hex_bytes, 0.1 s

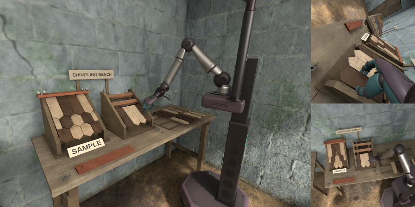R -54 355 1152, -30 90 31, -71 1 -71, 39, tips 15 18 125, 24 73 125, 6 73 126, -10 40 66, -21 39 59. Base. Camera 1264, 1 25 97, 100 -4 0

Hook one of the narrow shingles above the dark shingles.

7E56FA7EA7FE81E8009AC8007E87F3800800800800800800800800800800800800800800800
